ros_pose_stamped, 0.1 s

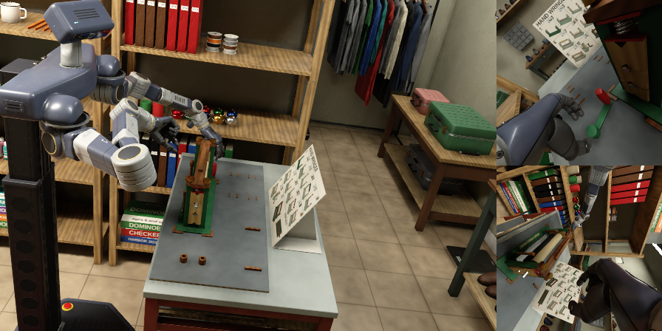R 361 10 396, 72 4 -69, 0 100 6, 18, tips 15 24 124, 15 70 126, 6 44 74, -10 40 66, -21 39 60. L 467 604 79, 0 0 -100, -97 25 0, 42, tips 15 -18 124, 24 -76 125, 6 -75 125, -10 -40 66, -22 -39 59. Base. Camera 519 -1435 1114, 6 89 -46, 99 1 14
right_pose: {position: {x: 0.3613, y: 0.0102, z: 0.3963}, orientation: {x: 0.013, y: 0.920, z: 0.026, w: 0.392}}
right_gripper: {position: 0.0182}
right_thumb: {thumb_x: 0.0154, thumb_y: 0.0237, thumb_z: 0.1241}
right_index: {index_x: 0.0153, index_y: 0.0702, index_z: 0.1256}
right_middle: {middle_x: 0.0064, middle_y: 0.0437, middle_z: 0.0741}
right_ring: {ring_x: -0.0099, ring_y: 0.0400, ring_z: 0.0657}
right_little: {little_x: -0.0214, little_y: 0.0389, little_z: 0.0595}
left_pose: {position: {x: 0.4666, y: 0.6038, z: 0.0792}, orientation: {x: -0.611, y: 0.792, z: 0.000, w: 0.000}}
left_gripper: {position: 0.0424}
left_thumb: {thumb_x: 0.0149, thumb_y: -0.0180, thumb_z: 0.1240}
left_index: {index_x: 0.0237, index_y: -0.0755, index_z: 0.1253}
left_middle: {middle_x: 0.0064, middle_y: -0.0753, middle_z: 0.1250}
left_ring: {ring_x: -0.0098, ring_y: -0.0401, ring_z: 0.0664}
left_little: {little_x: -0.0216, little_y: -0.0395, little_z: 0.0593}
base: {forward: 0.0000, left: 0.0000, turn_left: 0.000}

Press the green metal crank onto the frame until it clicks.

right_pose: {position: {x: 0.3615, y: 0.0103, z: 0.3962}, orientation: {x: 0.013, y: 0.920, z: 0.026, w: 0.391}}
right_gripper: {position: 0.0176}
right_thumb: {thumb_x: 0.0156, thumb_y: 0.0238, thumb_z: 0.1241}
right_index: {index_x: 0.0154, index_y: 0.0696, index_z: 0.1255}
right_middle: {middle_x: 0.0063, middle_y: 0.0432, middle_z: 0.0733}
right_ring: {ring_x: -0.0099, ring_y: 0.0401, ring_z: 0.0655}
right_little: {little_x: -0.0210, little_y: 0.0392, little_z: 0.0596}
left_pose: {position: {x: 0.4669, y: 0.6036, z: 0.0751}, orientation: {x: -0.612, y: 0.791, z: 0.000, w: 0.000}}
left_gripper: {position: 0.0427}
left_thumb: {thumb_x: 0.0150, thumb_y: -0.0178, thumb_z: 0.1240}
left_index: {index_x: 0.0237, index_y: -0.0760, index_z: 0.1252}
left_middle: {middle_x: 0.0063, middle_y: -0.0749, middle_z: 0.1249}
left_ring: {ring_x: -0.0098, ring_y: -0.0402, ring_z: 0.0665}
left_little: {little_x: -0.0214, little_y: -0.0391, little_z: 0.0591}
base: {forward: 0.0002, left: 0.0002, turn_left: 0.000}
